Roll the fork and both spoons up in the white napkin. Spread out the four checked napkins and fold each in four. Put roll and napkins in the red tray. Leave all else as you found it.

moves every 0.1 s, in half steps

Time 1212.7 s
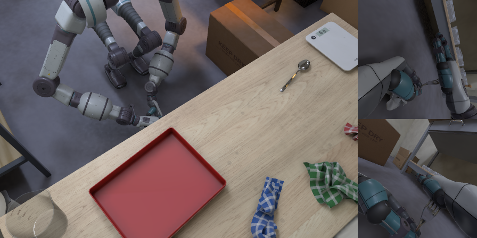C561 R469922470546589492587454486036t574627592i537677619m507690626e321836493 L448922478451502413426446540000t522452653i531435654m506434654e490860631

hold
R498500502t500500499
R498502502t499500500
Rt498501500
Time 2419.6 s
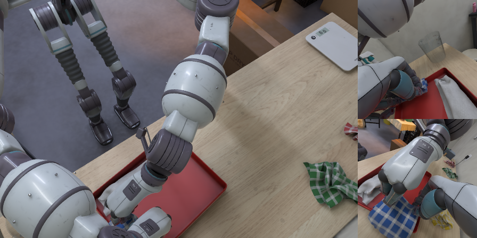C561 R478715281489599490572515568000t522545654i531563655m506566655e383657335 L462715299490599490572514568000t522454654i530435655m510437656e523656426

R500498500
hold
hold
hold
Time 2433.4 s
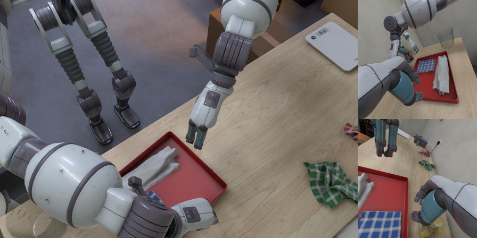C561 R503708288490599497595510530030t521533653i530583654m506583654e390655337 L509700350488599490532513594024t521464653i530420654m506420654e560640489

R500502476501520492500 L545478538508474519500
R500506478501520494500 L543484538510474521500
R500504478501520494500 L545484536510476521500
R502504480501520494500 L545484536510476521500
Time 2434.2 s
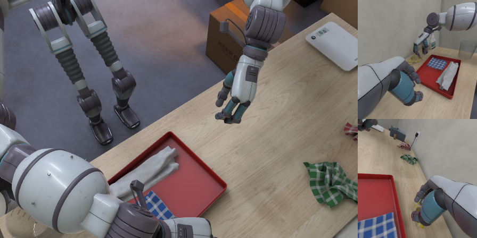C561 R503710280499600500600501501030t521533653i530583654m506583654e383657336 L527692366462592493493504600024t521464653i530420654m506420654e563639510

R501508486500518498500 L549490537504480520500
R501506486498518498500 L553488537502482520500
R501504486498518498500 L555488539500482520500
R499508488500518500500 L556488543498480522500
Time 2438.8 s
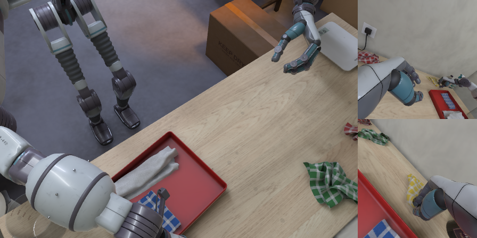C561 R504730270500600500588500452000t521546653i530564655m506563655e382662336 L574681400430541442436500577024t521464653i530420654m506420654e554649558

Rt500505500
Rt500506500
Rt501508498i500493498m500497499
Rt502521492i499485494m501493496
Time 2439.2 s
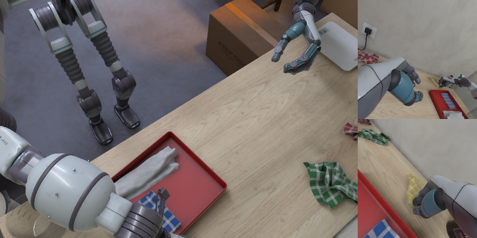C561 R504730270500600500588500452000t521547654i531564655m506560655e382662336 L574681400430541442436500577024t521464653i530420654m506420654e554649558

Rt504532486i498477490m501490494
Rt505536484i497475488m501490494
hold
hold
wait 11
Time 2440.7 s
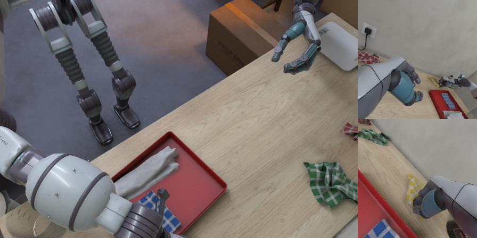C561 R504730270500600500588500452000t521550653i532562655m507557653e382662336 L574681400430541442436500577024t521464653i530420654m506420654e554649558

R502476500
R506450501
R508424499e502460496
R508412501e507450495
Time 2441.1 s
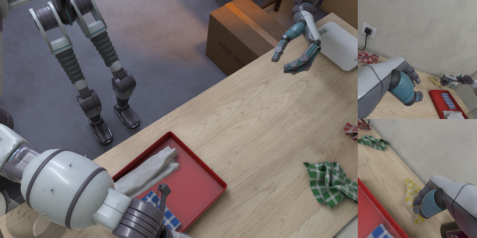C561 R505718270500600500588500452000t521550653i532562655m507557653e382658335 L574681400430541442436500577024t521464653i530420654m506420654e554649558

R510398503e502446496
R510398505e508450497
R512400505e512452499
R512402505e512452501
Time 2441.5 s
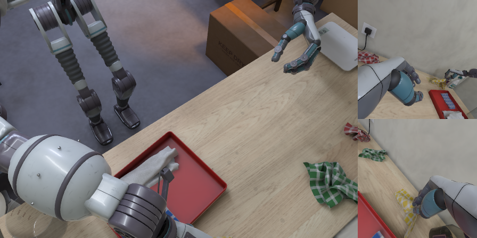C561 R508697271501600500588500452000t521550653i532562655m507557653e383647335 L574681400430541442436500577024t521464653i530420654m506420654e554649558

R511404507e512452503
R511400509
R511396515500500502500
R510394517
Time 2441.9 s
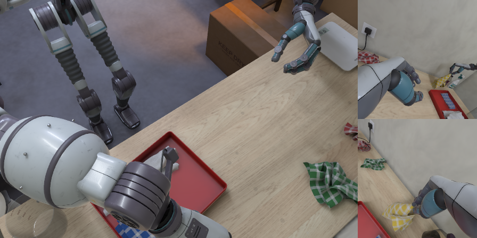C561 R510676273500600500588500452000t521550653i532562655m507557652e386637335 L574681400430541442436500577024t521464653i530420654m506420654e554649558

R510392519e513444509
R510396521e517440510
R512402523
R514412525
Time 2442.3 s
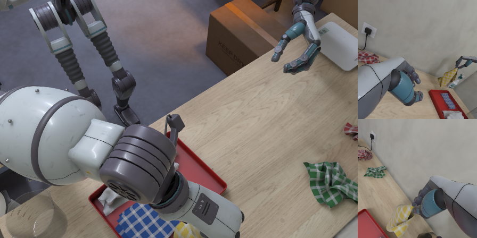C561 R512655278500600500588500452000t521550653i532562655m507557652e389626337 L574681400430541442436500577024t521464653i530420654m506420654e554649558

R514424525
R513436527
R515454532
R517468536e503476508
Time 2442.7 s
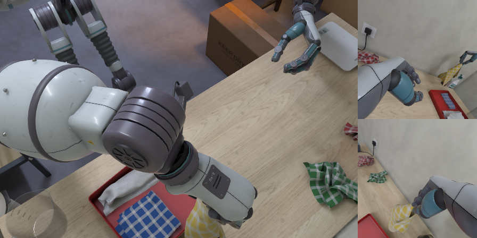C561 R515642284500600500587500452000t521550653i532562655m507557652e392619339 L574681400430541442436500577024t521464653i530420654m506420654e554649558

R518480546
R519482558
R521488572
R524486583
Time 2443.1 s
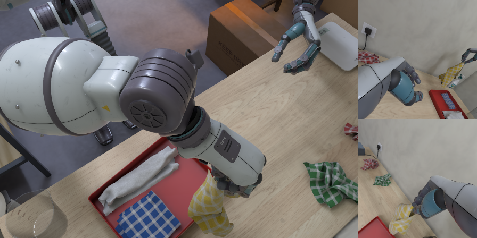C561 R520639297500600500587500451000t521550653i532562655m507557652e392616340 L574681400430541442436500577024t521464653i530420654m506420654e554649558

R525486595e500482504
R524488603e497478506
R524490609e503480506
R526490611e509480509
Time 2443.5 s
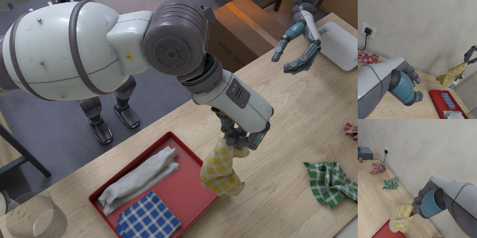C561 R525636319500600500587500451000t521550653i532562655m507557652e392612341 L574681400430541442436500577024t521464653i530420654m506420654e554649558

R526490611
R526494609
R524494607
R523494601e521482514 L502500500
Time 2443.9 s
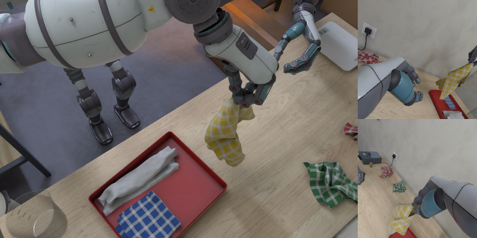C561 R531635341500600500587500451000t521550653i532562655m507557652e396609343 L574681400430541442436500577024t521464653i530420654m506420654e554649558

R520494590e523478516
R517496580
R512500565
R511496551
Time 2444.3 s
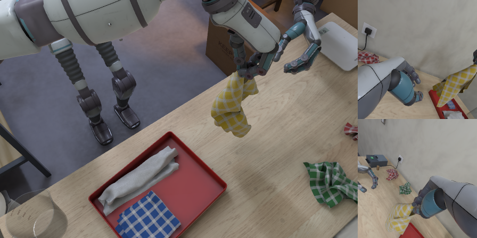C561 R534634357500600500587500452000t521550653i532562655m507557652e400605346 L574681400430541442436500577024t521464653i530420654m506420654e554649558

R505500529
hold
R500500500
hold
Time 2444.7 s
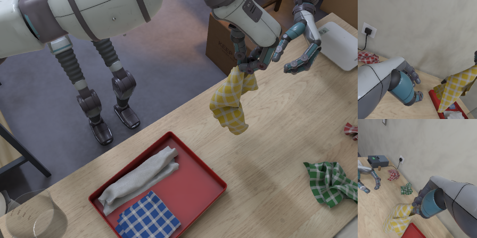C561 R534634360500600500587500451000t521550653i532562655m507557652e402605347 L574681400430541442436500577024t521464653i530420654m506420654e554649558

hold
hold
hold
hold
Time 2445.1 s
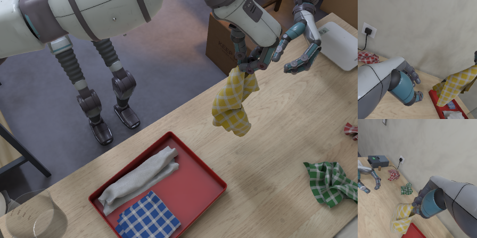C561 R535634360500600500587500452000t521550653i532562655m507557652e402605347 L574681400430541442436500577024t521464653i530420654m506420654e554649558

hold
hold
hold
hold
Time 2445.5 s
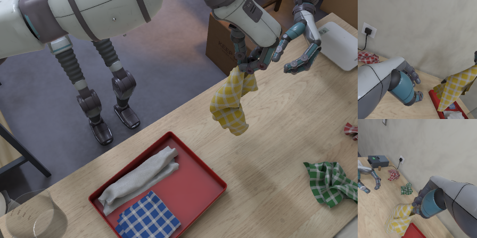C561 R535634360500600500587500452000t521550653i532562655m507557652e402605347 L574681400430541442436500577024t521464653i530420654m506420654e554649558

hold
hold
hold
hold
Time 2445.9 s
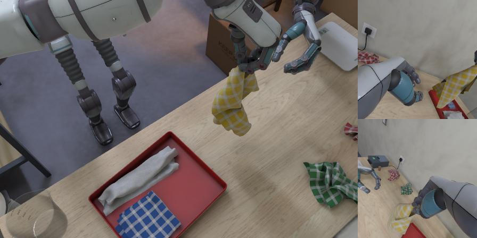C561 R535634360500600500587500452000t521550653i532562655m507557652e402605347 L574681400430541442436500577024t521464653i530420654m506420654e554649558

hold
hold
hold
hold
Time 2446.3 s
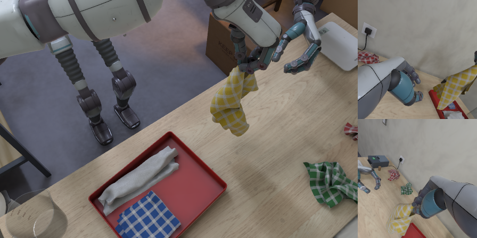C561 R535634360500600500587500452000t521550653i532562655m507557652e402605347 L574681400430541442436500577024t521464653i530420654m506420654e554649558

hold
hold
hold
hold
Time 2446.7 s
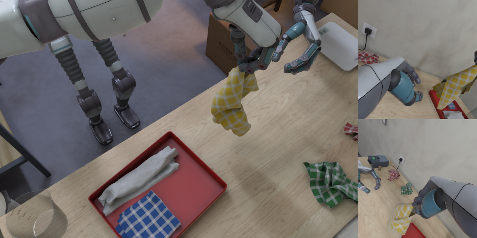C561 R535634360500600500587500452000t521550653i532562655m507557652e402605347 L574681400430541442436500577024t521464653i530420654m506420654e554649558

hold
hold
hold
hold
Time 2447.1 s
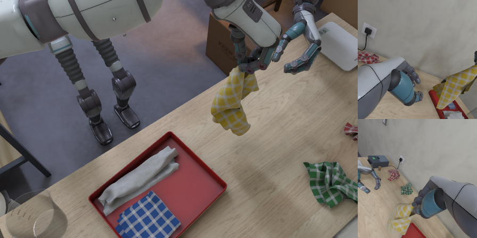C561 R535634360500600500587500452000t521550653i532562655m507557652e402605347 L574681400430541442436500577024t521464653i530420654m506420654e554649558

hold
hold
hold
hold
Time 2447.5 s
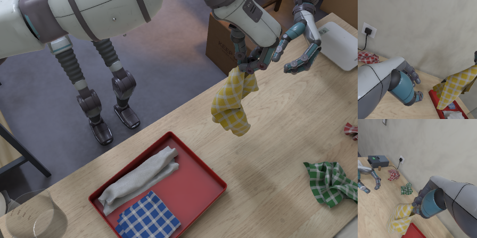C561 R535634360500600500587500452000t521550653i532562655m507557652e402605347 L574681400430541442436500577024t521464653i530420654m506420654e554649558

hold
hold
hold
hold
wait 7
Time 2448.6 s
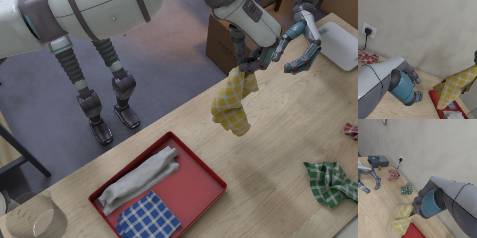C561 R535634360500600500587500452000t521550653i532562655m507557652e402605347 L574681400430541442436500577024t521464653i530420654m506420654e554649558

hold
hold
hold
hold
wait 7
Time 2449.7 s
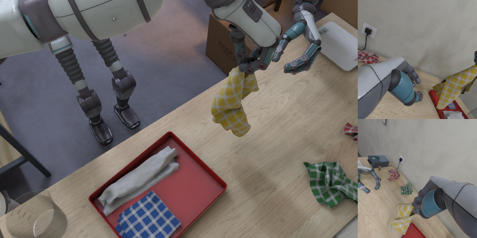C561 R535634360500600500587500452000t521550653i532562655m507557652e402605347 L574681400430541442436500577024t521464653i530420654m506420654e554649558

hold
hold
R500500500500504500500 L489490493502498500500t500498500i500502500m500502500
R502502498500510500500 L477480486502496498500t500497500i500501500m500501500
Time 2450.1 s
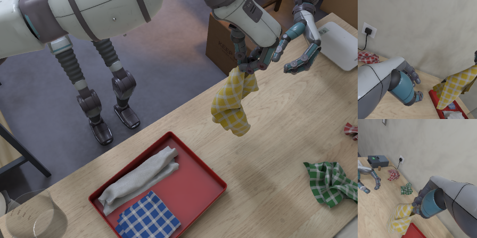C561 R535634360500600500587500451000t521550653i532562655m507557652e402605347 L573680400430541442436499577023t521464653i530420654m506420654e554649558

R502502498500514500500 L466468479505494494500t501492498i500505499m500502499
R500504496498516500500 L458462476505494492500t500499500i500501500m499500500
R500504496498518500500 L450454471507492493500m500500501
R502504498500520500500e511482511 L447452469507492493500m500500501
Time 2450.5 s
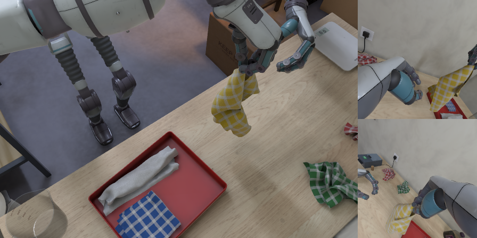C561 R535635359500600500581500441000t521550653i532562655m507557653e403604348 L565673395435546440432499574018t521461653i530422654m505421654e554646558

R502504498500522500500 L445448465507492493500
R502504496500524500500 L443450465509492493500t500501500
R503506494500522500500 L443452465509490493500
R504504496500522500500 L447452467507490493500
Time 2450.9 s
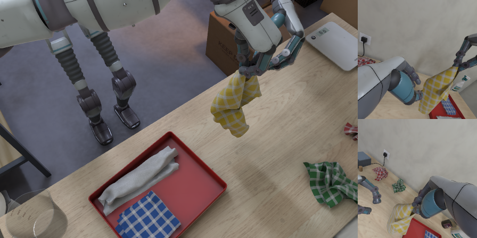C561 R535636358500600501570500429000t521550653i532562655m507558653e405601350 L554663388441553439428499569020t521462653i530422654m506422655e556640554

R504504496498520500500 L453456469507492493500e511472473
R502502498498516502500 L456462474505494494500
R500502498500512502500 L466468479504494496500
R502502500500510500500 L473478483504496496500
